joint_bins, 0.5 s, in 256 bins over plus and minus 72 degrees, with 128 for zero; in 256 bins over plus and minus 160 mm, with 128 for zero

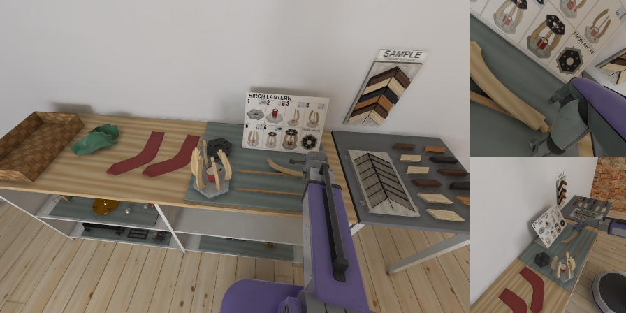R joints 8 77 60 -8 -43 8, 674 -93 51, -5 -6 -100, 98 -22 -4, 39, tips 15 8 122, 15 88 122, 6 36 87, -8 31 78, -18 32 70. Torso joints 695. Base. Head 7 49. Camera 34 180 852, 65 8 -75, 12 -99 0

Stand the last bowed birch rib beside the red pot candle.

130 129 133 137 124 123 61 129 133 127 129 114 127 128 128 127 128 128 127 128 128 127 128 128 128 128 128 128
